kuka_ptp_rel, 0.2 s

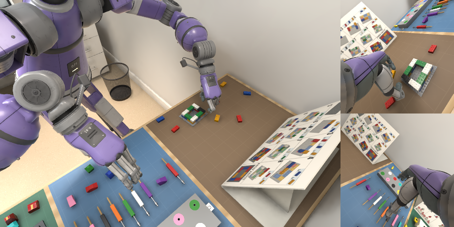R joints 69 62 -34 143 -129 97 -119, 419 -206 225, 0 0 -100, 100 0 0, 96, tips 15 -12 123, 21 106 124, 4 106 125, -13 107 122. L joints 51 62 -41 111 65 -49 -7, 464 231 42, -1 1 -100, -75 66 1, 28, tips 16 -17 107, 16 -77 108, 7 -43 74, -10 -40 66. Torso joints 405. Base. Camera 658 -331 655, -37 55 -75, 85 52 -4

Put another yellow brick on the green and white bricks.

L: PTP_REL {A1 7.38, A2 -5.25, A3 -2.09, A4 -11.44, A5 14.35, A6 -6.84, A7 -25.49}
L: GRIP(28.3)
